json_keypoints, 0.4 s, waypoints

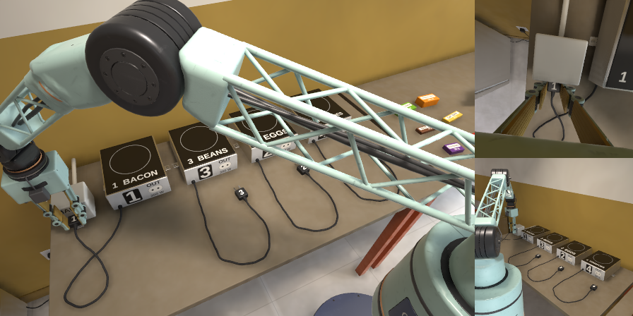R 836 -644 59, 0 0 -100, -100 0 0, 34. Base. Camera 549 -20 798, -27 -64 -72, -92 40 -2
{"arm": {"points": [836.0, -644.2, 178.5, 863.2, -644.4, 58.5, 808.7, -644.4, 58.5]}, "base": [0.0, 0.0, 0.000]}

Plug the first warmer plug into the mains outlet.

{"arm": {"points": [834.7, -643.6, 179.5, 871.6, -643.8, 59.5, 797.8, -643.8, 59.5]}, "base": [-0.1, 0.1, 0.001]}
